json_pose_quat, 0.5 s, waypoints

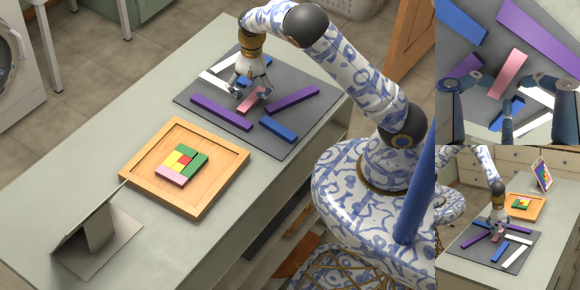R 524 -48 49, 0 0 -100, 100 5 0, 48, tips 0 -32 133, 28 16 133, -27 16 133. Base. Camera -224 1037 1315, 41 -51 -75, -79 -62 -1
{"arm": {"position": [0.524, -0.048, 0.049], "rotation": [0.003, -0.690, -0.724, 0.001], "gripper": 0.048, "thumb": [0.000, -0.032, 0.133], "index": [0.028, 0.016, 0.133], "middle": [-0.027, 0.016, 0.133]}, "base": [0.000, 0.000, 0.000]}

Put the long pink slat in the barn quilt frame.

{"arm": {"position": [0.525, -0.047, 0.022], "rotation": [-0.005, -0.688, -0.726, -0.002], "gripper": 0.047}}
